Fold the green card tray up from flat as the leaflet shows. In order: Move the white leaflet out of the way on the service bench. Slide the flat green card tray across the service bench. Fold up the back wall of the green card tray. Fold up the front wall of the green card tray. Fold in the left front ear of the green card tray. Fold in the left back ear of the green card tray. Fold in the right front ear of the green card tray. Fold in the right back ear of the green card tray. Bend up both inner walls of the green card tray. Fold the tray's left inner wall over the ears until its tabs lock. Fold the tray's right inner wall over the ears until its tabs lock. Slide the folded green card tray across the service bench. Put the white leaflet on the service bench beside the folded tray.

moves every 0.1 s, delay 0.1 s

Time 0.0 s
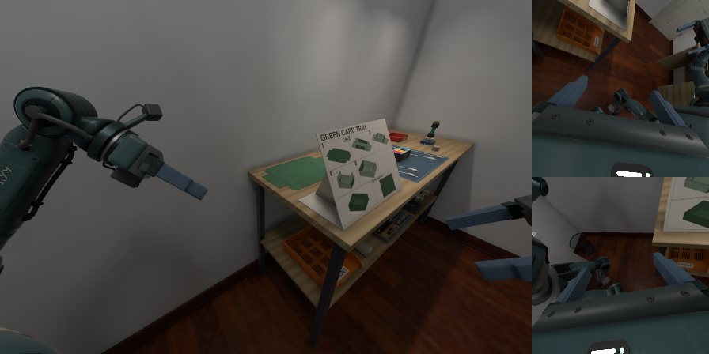C529 R570559297429564531551515585110e624574227 L463550320573567508548458423110e378566287

hold
B500499500
B502497502
B504494504
B506490506
B507487507
B509484508
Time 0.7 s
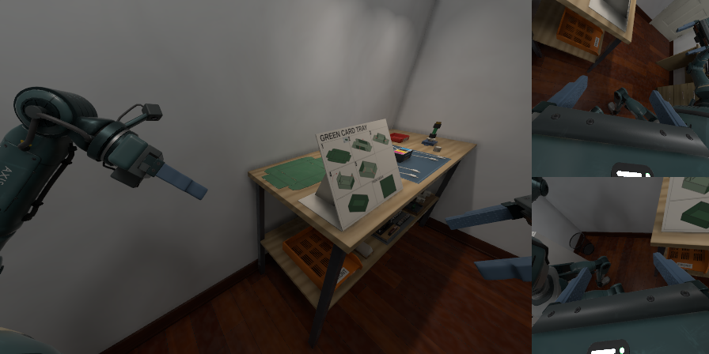C529 R570559297429564531551515585110e624574227 L463550320574567509548458423110e378566287

B510481510
B512478512
B514476514
B515473515
B516471516
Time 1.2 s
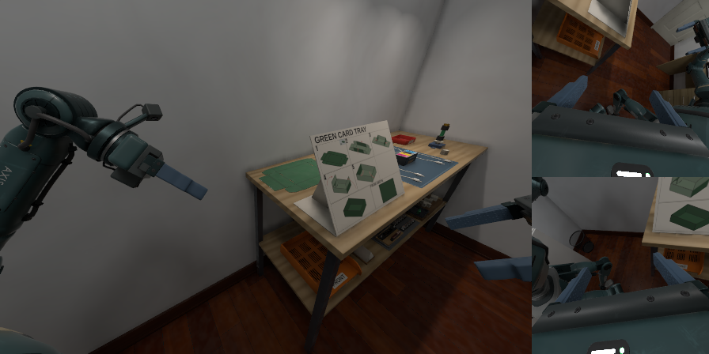C529 R570559297429564531551515585110e624574227 L463550320574567509548458423110e378566287

B518469517
B519467519
B520465520
B521464520
B521463521
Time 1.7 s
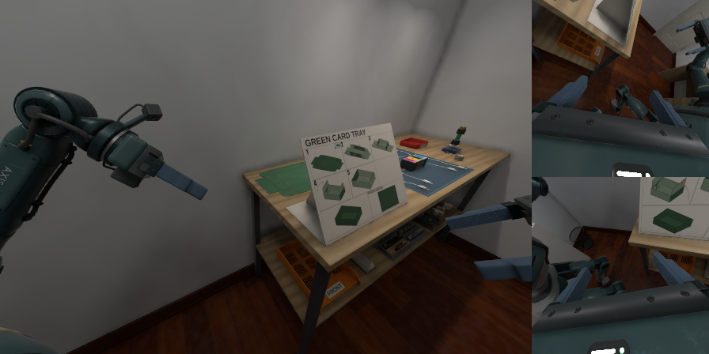C529 R570559297429564531551515585110e624574227 L463550320574567509548458423110e378566287

B522462522
B522461522
B523460522
B523460522
B523460522
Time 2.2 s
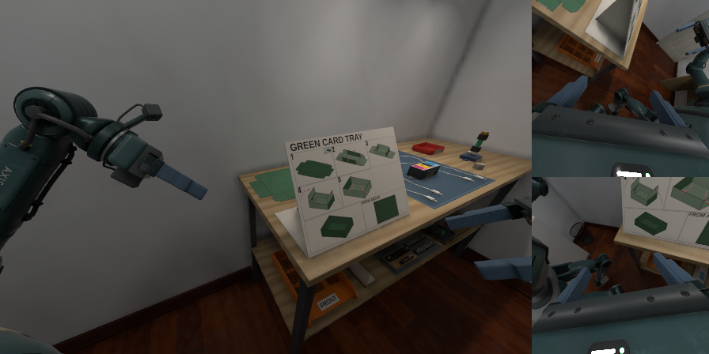C529 R570559297429564531551515585110e624574227 L463550320574567509548458423110e378566287

B523461522
B522462522
B521462521
B521463521
B521464520
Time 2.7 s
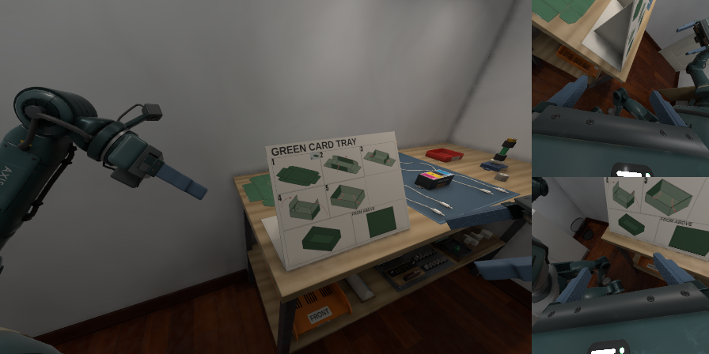C529 R570559297429564531551515585110e626574229 L463550320574567509548458423110e380566287

B520466519
B518468518
B517470517
B515473515
B514475514
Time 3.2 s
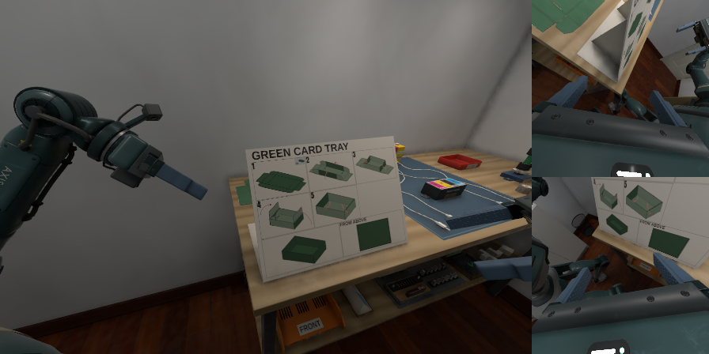C529 R570559297429564531551515585110e624574227 L463550320573567509548458423110e378566287

B513477513
B511480511
B510483509
B508486508
B506489507
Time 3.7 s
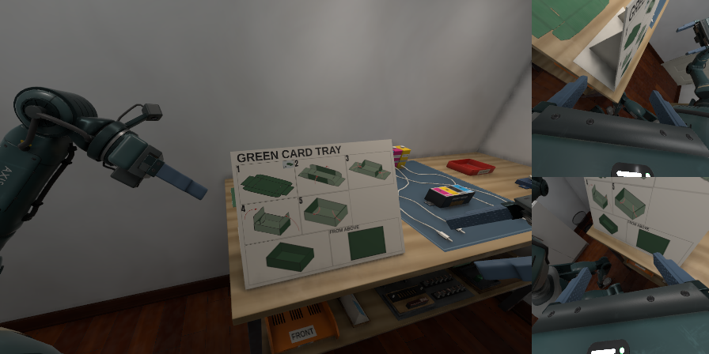C529 R570559297429564531551515585110e624574227 L463550320573567509548458423110e378566287

B504492505
B503495502
hold
hold
hold
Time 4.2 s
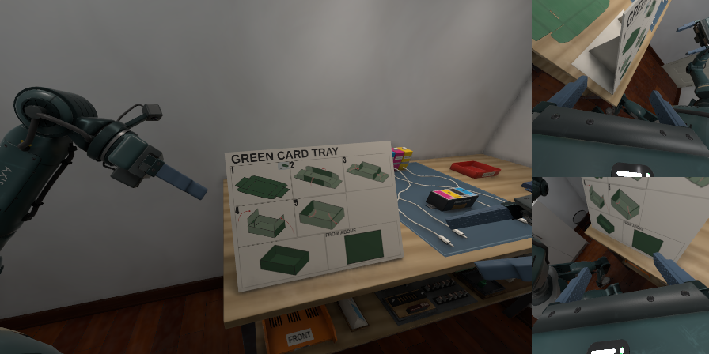C529 R570559297429564531551515585110e624574227 L463550320573567509548458423110e378566287

R514491510500505497460 L502507499502501493460
R529482520500510494460 L503514499504501487500
R535477523500512493460 L502516498504501484500
R536478522500512493460 L501514497504502484500
R537479522500512493460 L499514497504502484500
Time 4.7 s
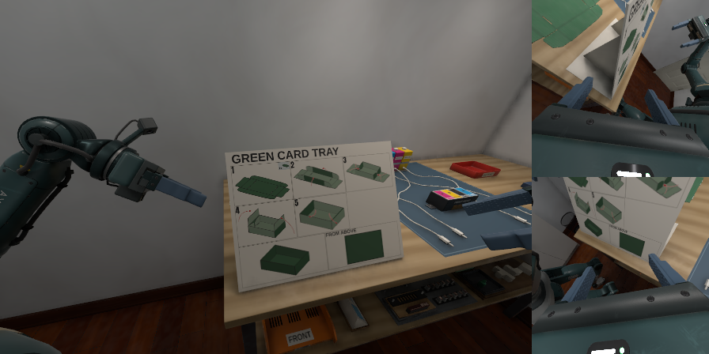C529 R581552305439569539563511577086e626565232 L464555320585552510538454420083e376579276

R536483522500511493460 L498514497504501484500
R530500522500511493460 L501514497504501484500
R523519520500510493460 L505513497504501485500
R516526515500509495460 L511511499504501486500
R510522510501507496460 L516509500504501488500
